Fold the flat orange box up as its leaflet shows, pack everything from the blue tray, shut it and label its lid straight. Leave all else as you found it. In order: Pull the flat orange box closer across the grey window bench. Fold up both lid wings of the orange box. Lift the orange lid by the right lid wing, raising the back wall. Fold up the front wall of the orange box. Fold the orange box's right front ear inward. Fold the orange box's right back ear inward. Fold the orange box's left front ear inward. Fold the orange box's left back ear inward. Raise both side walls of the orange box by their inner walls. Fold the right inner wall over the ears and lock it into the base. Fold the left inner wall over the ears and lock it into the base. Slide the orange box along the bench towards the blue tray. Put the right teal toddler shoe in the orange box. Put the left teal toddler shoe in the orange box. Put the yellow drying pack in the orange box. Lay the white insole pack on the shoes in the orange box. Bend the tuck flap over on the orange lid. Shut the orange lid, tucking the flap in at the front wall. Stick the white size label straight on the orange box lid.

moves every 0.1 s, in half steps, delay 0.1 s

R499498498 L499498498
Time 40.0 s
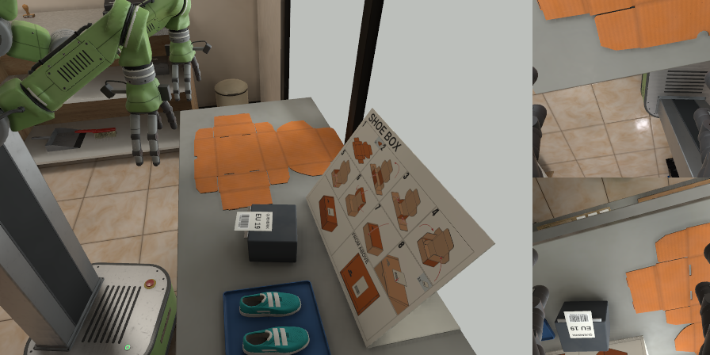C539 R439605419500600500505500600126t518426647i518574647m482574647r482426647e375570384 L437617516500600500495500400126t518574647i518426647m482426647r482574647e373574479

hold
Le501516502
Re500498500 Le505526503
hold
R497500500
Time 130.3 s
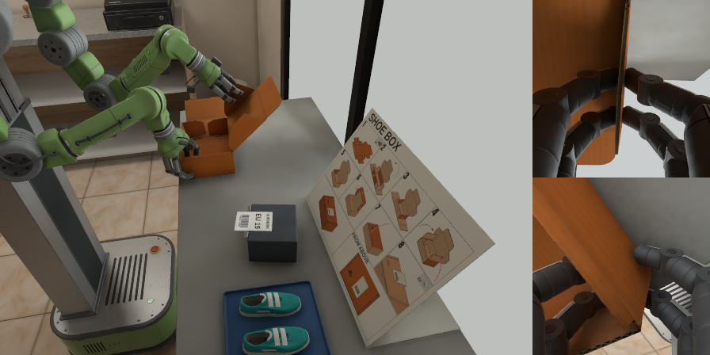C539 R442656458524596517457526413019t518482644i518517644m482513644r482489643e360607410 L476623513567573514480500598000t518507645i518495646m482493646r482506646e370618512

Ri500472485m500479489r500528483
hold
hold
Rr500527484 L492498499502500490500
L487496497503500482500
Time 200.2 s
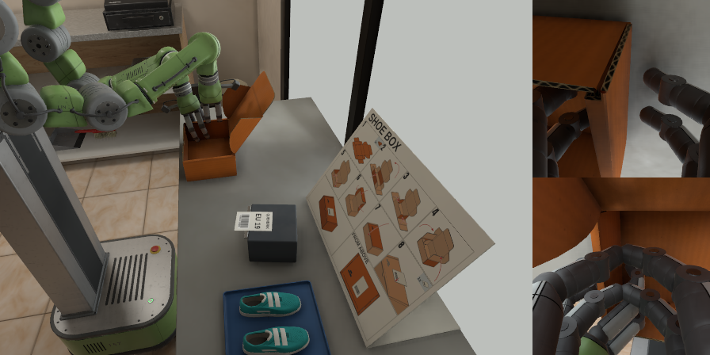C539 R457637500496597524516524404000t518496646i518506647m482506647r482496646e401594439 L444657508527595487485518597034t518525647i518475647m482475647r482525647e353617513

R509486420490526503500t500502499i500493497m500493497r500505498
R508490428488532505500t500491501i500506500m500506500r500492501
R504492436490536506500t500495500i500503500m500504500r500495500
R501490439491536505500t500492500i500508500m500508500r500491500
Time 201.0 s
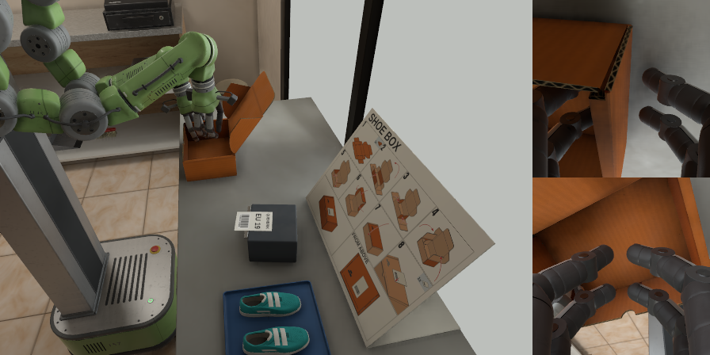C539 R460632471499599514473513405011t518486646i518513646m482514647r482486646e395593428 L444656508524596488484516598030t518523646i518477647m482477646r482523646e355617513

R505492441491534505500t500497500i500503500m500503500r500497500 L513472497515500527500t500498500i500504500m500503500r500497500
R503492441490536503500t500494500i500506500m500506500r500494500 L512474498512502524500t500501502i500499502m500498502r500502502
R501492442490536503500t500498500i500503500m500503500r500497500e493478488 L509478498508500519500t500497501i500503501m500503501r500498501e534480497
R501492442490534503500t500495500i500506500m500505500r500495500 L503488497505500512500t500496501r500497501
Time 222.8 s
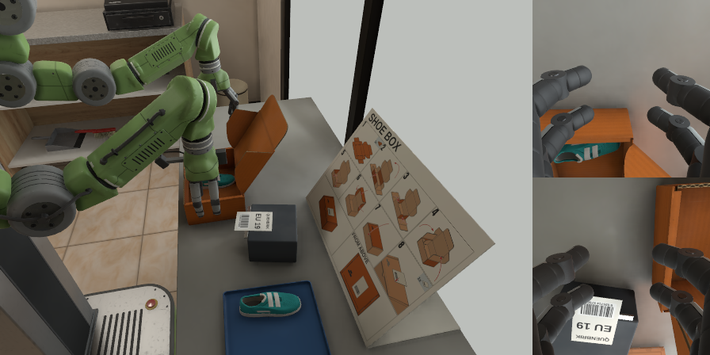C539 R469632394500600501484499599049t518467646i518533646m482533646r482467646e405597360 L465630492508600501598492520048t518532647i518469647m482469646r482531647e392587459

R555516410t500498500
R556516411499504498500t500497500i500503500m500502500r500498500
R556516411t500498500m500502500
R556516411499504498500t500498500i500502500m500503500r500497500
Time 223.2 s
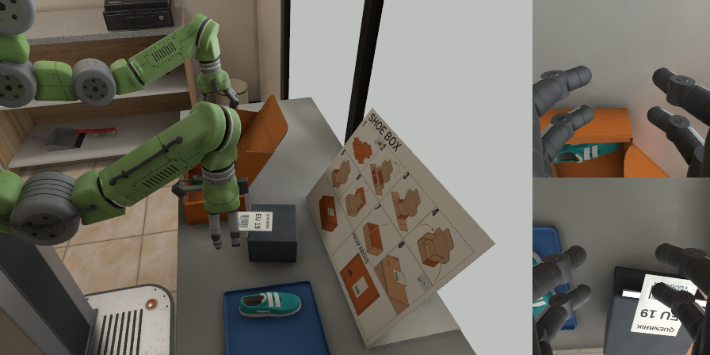C539 R481636375499600501486499599054t518465646i518535646m482535646r482465646e410598356 L465630492508600501598492520048t518532647i518469647m482469646r482531647e392587459

R556516411499504498500
R558516413499504498500t500498500i500502500m500503500r500497500
R556516414m500502500
R551514418499504498500
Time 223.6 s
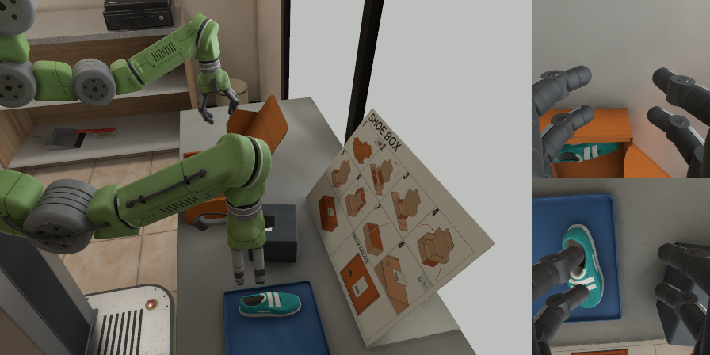C539 R493640356499600501489499599058t518463646i518537646m482537646r482463646e420599352 L465630492508600501598492520048t518532647i518469647m482469646r482531647e392587459

R532508448
R510502481
hold
hold
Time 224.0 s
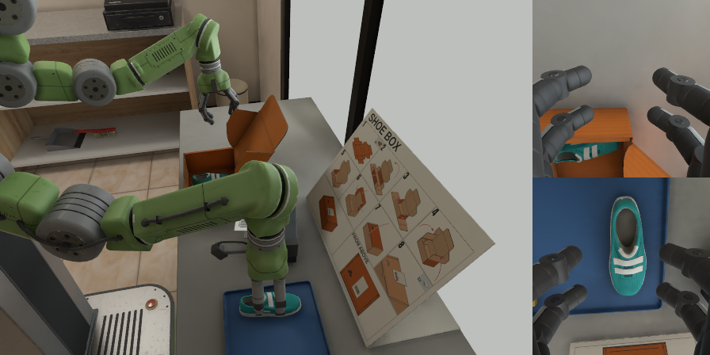C539 R501642345499600501491499600060t518462646i518538646m482538646r482461646e426598348 L465630491508600502598492520048t518532647i518468647m482469646r482531647e392587459

hold
hold
R501500502
hold
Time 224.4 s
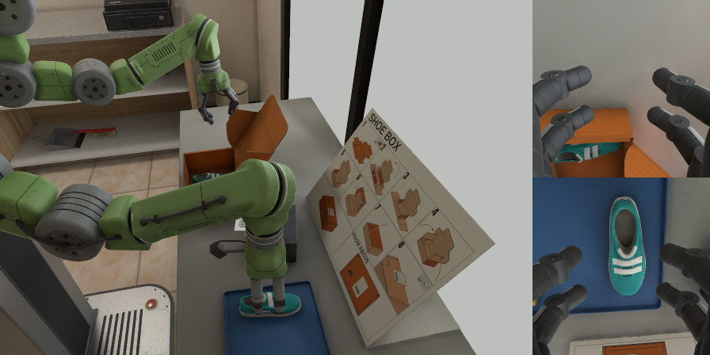C539 R500642345500600500491500600060t518462646i518538646m482538646r482461646e426598348 L465630492508600501598492520048t518532647i518469647m482469646r482531647e392587459

R498498501
Re488454502
hold
R497504500t500503500i500497500m500497500r500503500
R496532501i500496500m500496500r500504500
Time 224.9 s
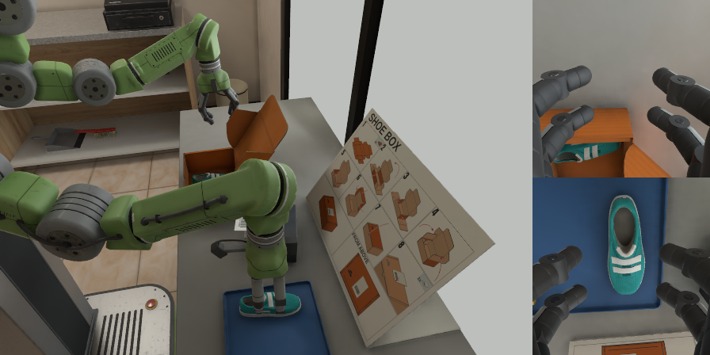C539 R501642345500600500491500600060t518462646i518538646m482538646r482461646e426598348 L465630492508600501598492520048t518532647i518469647m482469646r482531647e392587459

R494562502t500507499i500490499m500490499r500510499
R494568502t500501500i500499500m500498500r500501500
R497556503t500505500i500494500m500494500r500506500
R497534500t500501501i500499501m500499501r500501501
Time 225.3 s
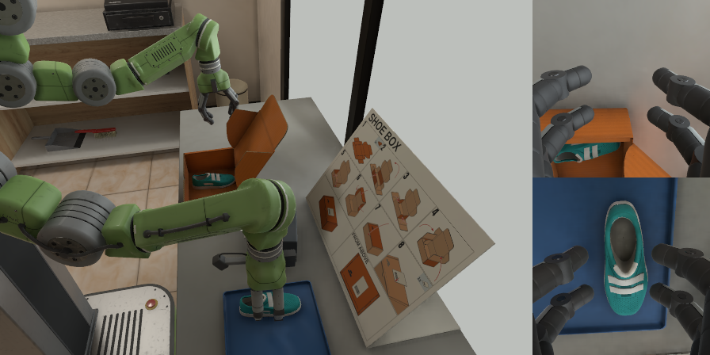C539 R500652346499600500491500600048t518467646i518531646m482532646r482468646e424602348 L465630492508600501598492520048t518532647i518469647m482469646r482531647e392587459

R497514500t500507501i500493501m500493501r500507501
Rt500504500i500496500m500501500r500504500
R497500500t500505500i500495500r500505500
Rt500501500i500499500m500498500r500502500
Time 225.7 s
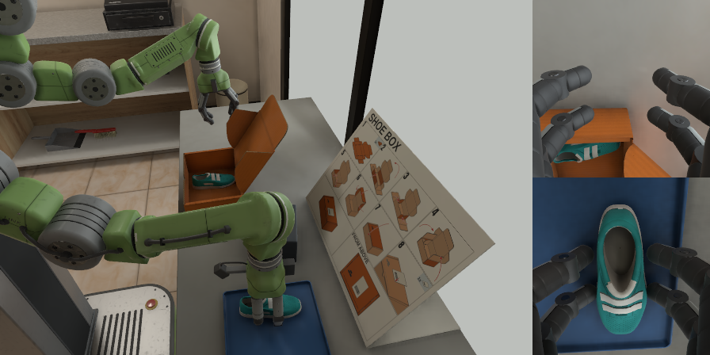C539 R500657346500600500491500600039t518472647i518527647m482529647r482471647e424604348 L465630492508600501598492520048t518532647i518469647m482469646r482531647e392587459

Rt500505499i500494499m500490499r500507499
Rt500508498i500489497m500484497r500512497
R499496498t500510497i500486496m500482495r500516495
R499478498
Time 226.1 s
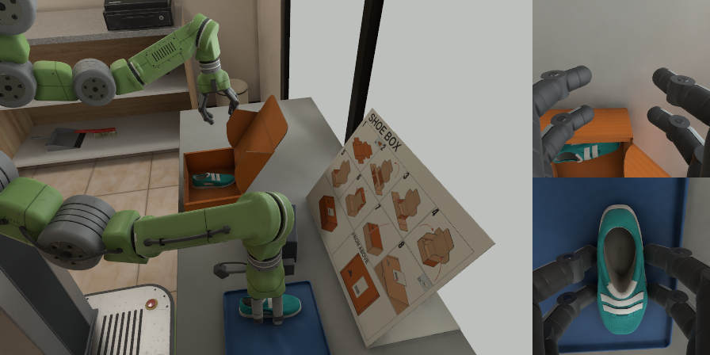C539 R500657346500600500491500600031t518477646i518523646m482528647r482472647e423604348 L465630492508600501598492520048t518532647i518469647m482469646r482531647e392587459

R500454500
R498426501
R495406504
R487402516500498500500
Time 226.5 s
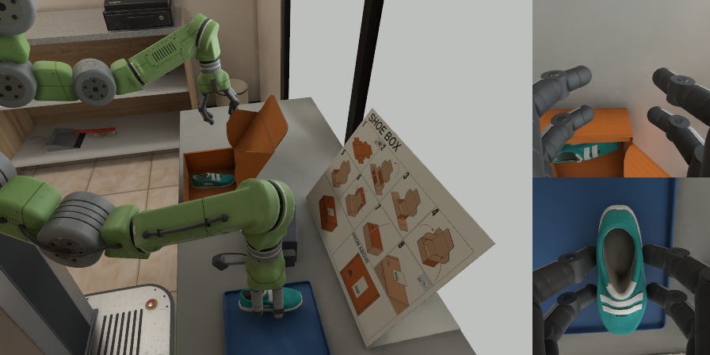C539 R500649346500600500491500600029t518477646i518522646m482528647r482472647e424602348 L465630492508600501598492520048t518532647i518469647m482469646r482531647e392587459

R475416536
R459446560501498502500
R446476579500496503500
R440494587500494503500
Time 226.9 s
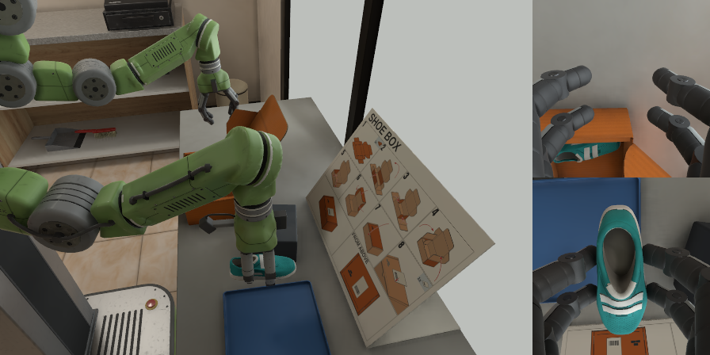C539 R495632353501600500490500599029t518477646i518522646m482528647r482473647e422595351 L465630492508600501598492520048t518532647i518469647m482469646r482531647e392586459

R440498587
R440500587501496502500
R438500588501494502500
R440500587
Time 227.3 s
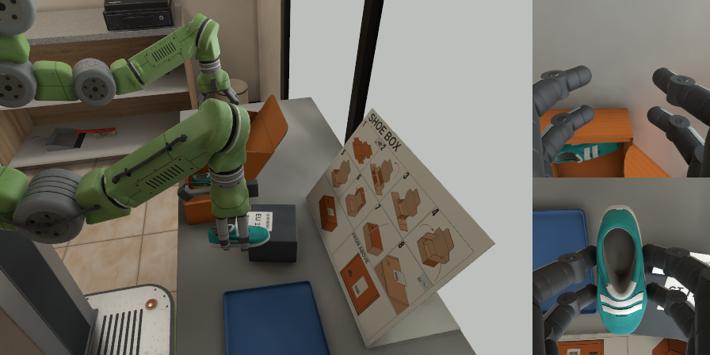C539 R483631372501600500486500599029t518477646i518522646m482528647r482473647e412596356 L465630492508600501598492520048t518532647i518469647m482469646r482531647e392586459

R440500587501496502500
R442500590501496502500
R446502592501496502500
R453502594501496502500
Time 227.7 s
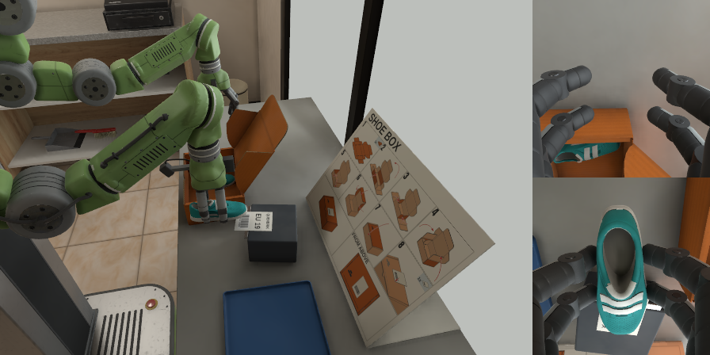C539 R471631390501600500483500599029t518477646i518522646m482528647r482473647e406596359 L465630492508600501598492520048t518532647i518469647m482469646r482531647e392586459

R463504596
R474506600
R484512602
R494522602
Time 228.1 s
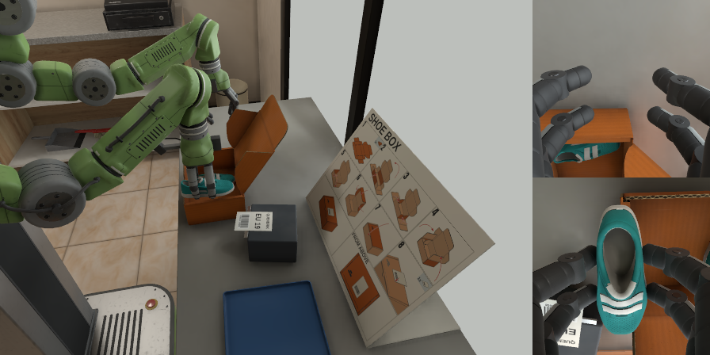C539 R463632411500600499481501598029t518477646i518522646m482528647r482473647e407597366 L465630492508600502598492520048t518532647i518468647m482469646r482531647e392587459

R500530591
R499520555
R498506520
hold
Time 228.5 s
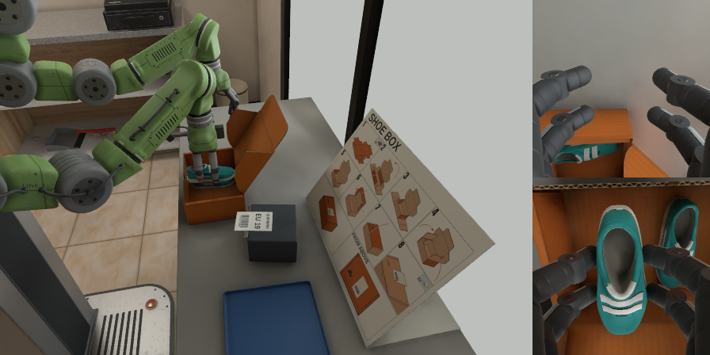C539 R462637429499600499481501598029t518477646i518522646m482528647r482473647e412600377 L465630492508600501598492520048t518532647i518469647m482469646r482531647e392587459

hold
hold
hold
R500500497
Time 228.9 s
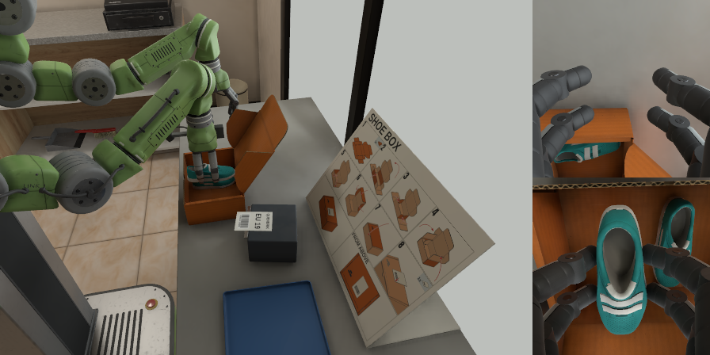C539 R462637429500600500481500598029t518477646i518522646m482528647r482472647e412601377 L465630492508600501598492520048t518532647i518468647m482469646r482531647e392587459

hold
hold
hold
R499524496
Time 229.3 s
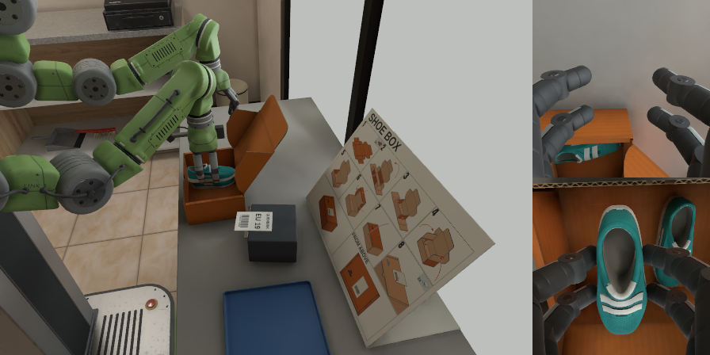C539 R463637429500600500481500598029t518477646i518522646m482528647r482472647e412601377 L465630492508600501598492520048t518532647i518468647m482469646r482531647e392587459

R497552497e495522494
R499566498
R499564498
R497556503
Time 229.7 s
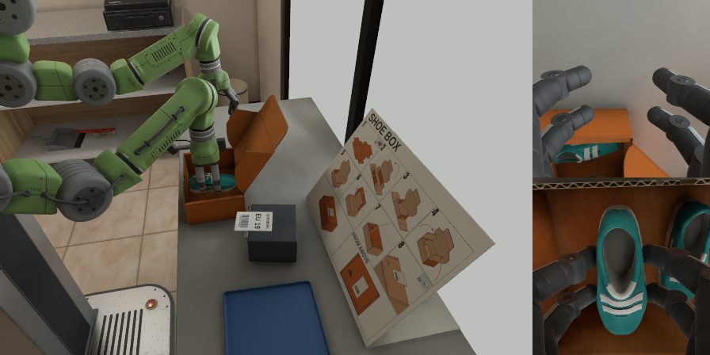C539 R463648429499600500481500598029t518477646i518522646m482528647r482473647e411605376 L465630492508600501598492520048t518532647i518469647m482469646r482531647e392586459

R496546508
R496528517
R492514522t500505499i500492498m500488497r500512497
R493508516t500502499i500497499m500496499r500504499
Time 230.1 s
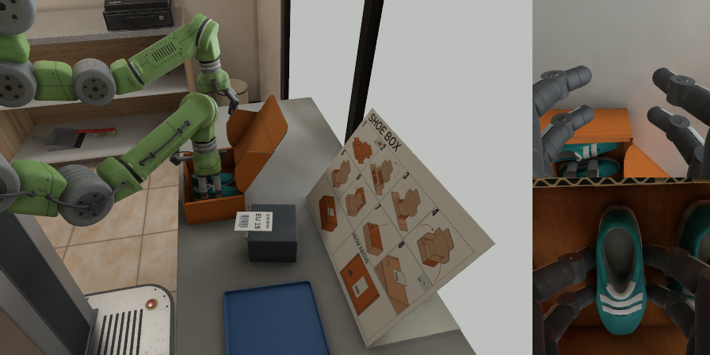C539 R462657432500600500482500598029t518477646i518522646m482528646r482472647e410608376 L465630492508600501598492520048t518532647i518468647m482469646r482531647e392586459

R495506504t500499500i500501500m500501500r500499500
Rt500499500i500502500m500502500
Rt500498500i500502500m500502500r500499500
Rt500498500i500503500m500503500r500498500
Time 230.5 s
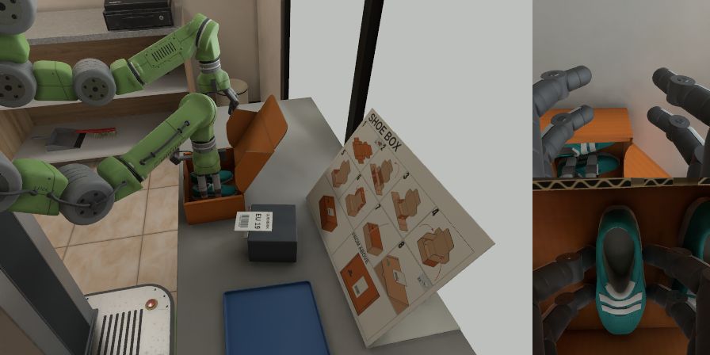C539 R462657433500600501482499598032t518475646i518524646m482529647r482470647e410608377 L465630492508600501598492520048t518532647i518468647m482469646r482531647e392587459

Rt500494500i500506500m500506500r500496500
Ri500506500m500507500r500496500
R499502498i500505501m500507501r500499500
Rt500498501
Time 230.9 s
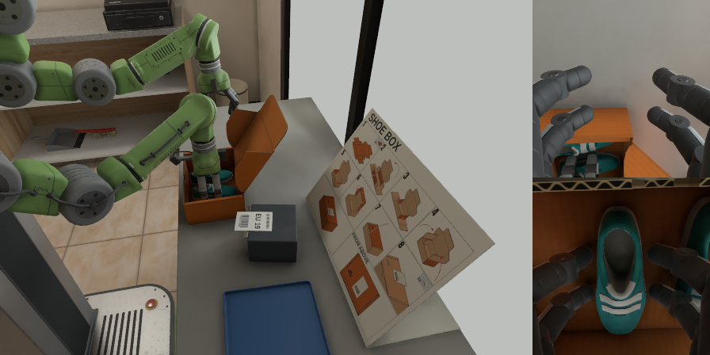C539 R462657433500600501482499598043t518470646i518529646m482533646r482467647e410608377 L465630492508600501598492520048t518532647i518468647m482469646r482531647e392587459

R497488497m500504500
R492448496i500501500m500503500r500501500
R489408496m500499500
R486390493m500496500
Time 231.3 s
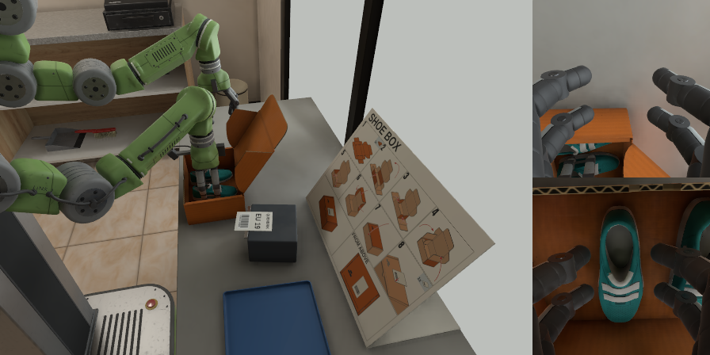C539 R461650433500600501481499598047t518468647i518531647m482537647r482467647e410607377 L465630492508600501598492520048t518532647i518469647m482469646r482531647e392587459

R491398479498498501500
R499428446498492501500
R508458413498488501500
R514480395498486501500m500499500
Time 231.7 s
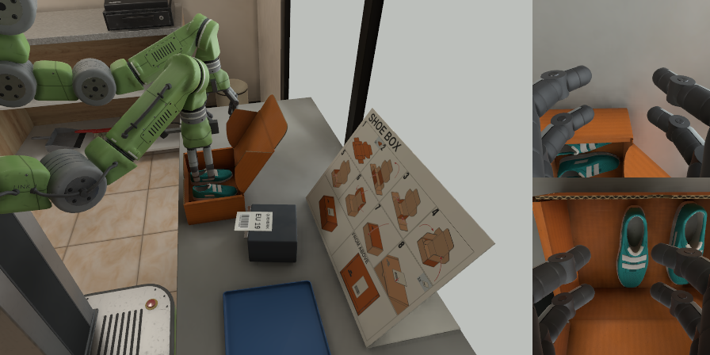C539 R460632426500600501478499597047t518469647i518532647m482533647r482468647e410599375 L465630492508600501598492520048t518532647i518469647m482469646r482531647e392586459

R520494390498484501500
R526502390498482501500
R530504392497480500500
R537506394497478500500
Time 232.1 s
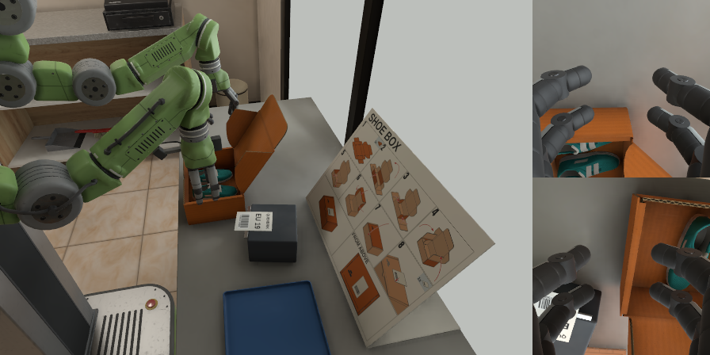C539 R465631403500600501466499594047t518469647i518532647m482532647r482468647e405596364 L465630492508600501598492520048t518532647i518469647m482469646r482531647e392586459

R543508399497474500500
R550510401497470500500
R554510403499468498500
R557510403499468498500
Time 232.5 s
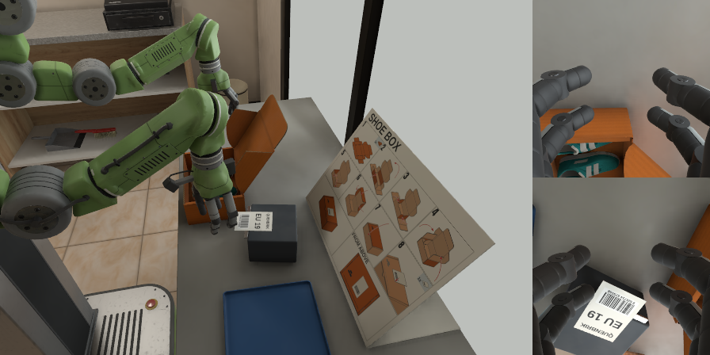C539 R475633382499600501448499585047t518469647i518532647m482532647r482468647e406595358 L465630492508600501598492520048t518532647i518469647m482469646r482531647e392586459

R556510404499470498500
R556510404499470498500
R556510404499468498500
R557510406499468498500
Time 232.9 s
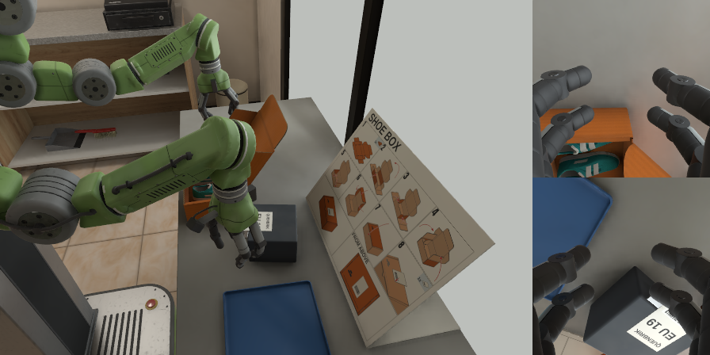C539 R487636362499600501430499571047t518468647i518532647m482532647r482468647e412594354 L465630492508600501598492520048t518532647i518469647m482469646r482531647e392587459

R557508406499468498500t500499500i500501500
R556510404499468498500
R556510404499468498500
R556510404500468497500
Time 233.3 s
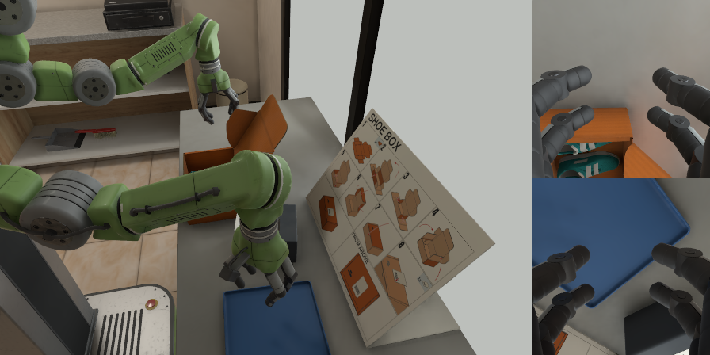C539 R499638343498600501415498553049t518468647i518532647m482532647r482468647e423591348 L465630492508600501598492520048t518532647i518468647m482469646r482531647e392587459

R554508406499468496500
R556508404499468496500
R555508407499468498500
R555508407499470498500
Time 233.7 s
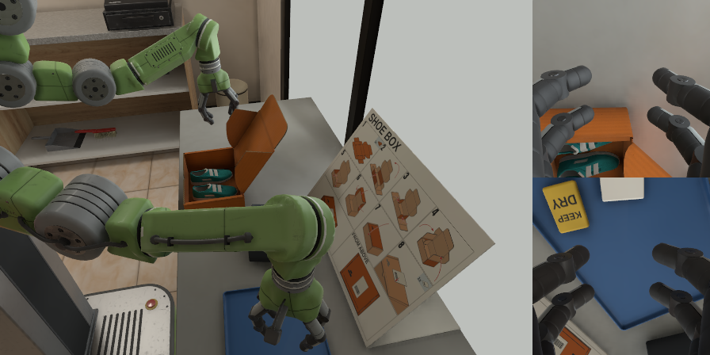C539 R512641323499600501405499532049t518468647i518533647m482532647r482468647e435586340 L465630492508600501598492520048t518532647i518469647m482469646r482531647e392587459

R549508418499474496500
R527502451499484496500
hold
R497496500
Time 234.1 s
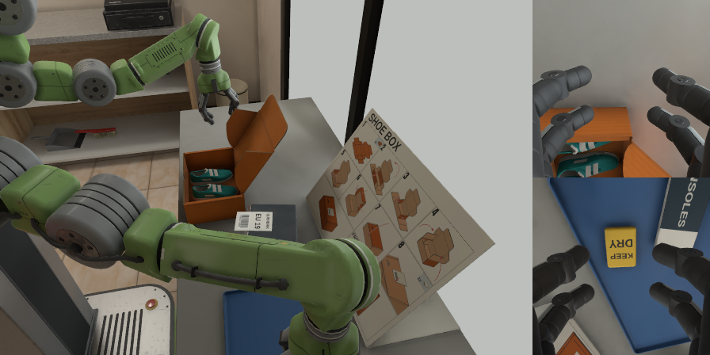C539 R520642309499600501401499517049t518468647i518533647m482532647r482468647e446579331 L465630491508600502598492520048t518532647i518469647m482469646r482531647e392587459

hold
hold
hold
R498500501
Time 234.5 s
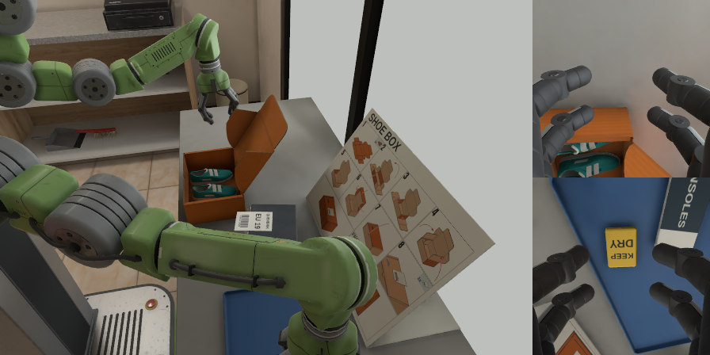C539 R520642309500600500401500517049t518468647i518533647m482532647r482468647e446580331 L465630492508600501598492520048t518532647i518469647m482469646r482531647e392586459

hold
hold
R494532499t500502500i500499500m500498500r500501500
R495566497t500503499i500497499m500496499r500504499
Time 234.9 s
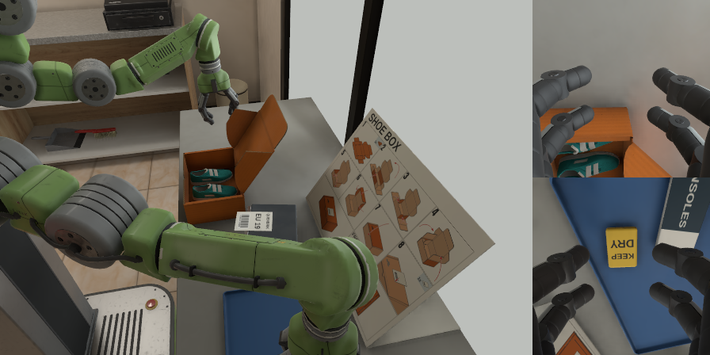C539 R520643309500600500401500517049t518468647i518533647m482532647r482468647e446580331 L465630492508600501598492520048t518532647i518468647m482469646r482531647e392586459

R495572497t500507498i500491498m500491498r500509498
R497556497t500502500i500498500m500498500r500502500
R494536499t500499501m500501501r500499501
R494514502t500501501i500500501m500499501r500500501
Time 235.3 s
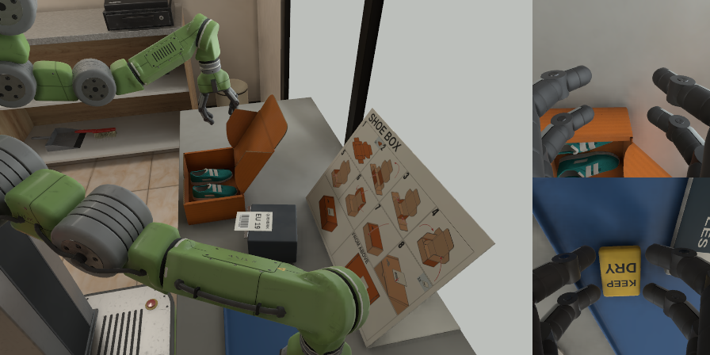C539 R519657309499600501401499517039t518472646i518528646m482527646r482473646e446584331 L465630491508600502598492520048t518532647i518468647m482469646r482531647e392586459

R494504502t500505500i500496500m500495500r500504500
R496504501
Rt500505500i500495500m500495500r500505500
Ri500496500r500505500
